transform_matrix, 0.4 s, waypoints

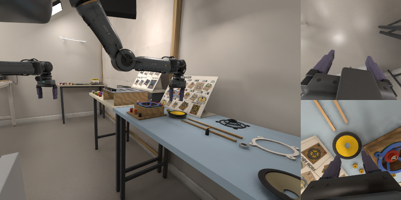R 350 -705 912, 0 0 -100, -27 96 1, 60. L 428 179 874, 0 0 -100, 0 -100 0, 94. Camera -510 -545 1055, 98 0 -18, 1 -100 4
right matrix: -0.962 -0.273 -0.001 0.350 -0.273 0.962 0.005 -0.705 0.000 0.005 -1.000 0.912; gripper: 0.060
left matrix: 1.000 0.000 0.001 0.428 0.000 -1.000 -0.001 0.179 0.001 0.001 -1.000 0.874; gripper: 0.094

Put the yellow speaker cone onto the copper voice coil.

right matrix: -0.966 -0.258 0.000 0.349 -0.258 0.966 -0.004 -0.718 0.001 -0.004 -1.000 0.872
left matrix: 1.000 0.000 0.000 0.428 0.000 -1.000 0.000 0.179 0.000 0.000 -1.000 0.874
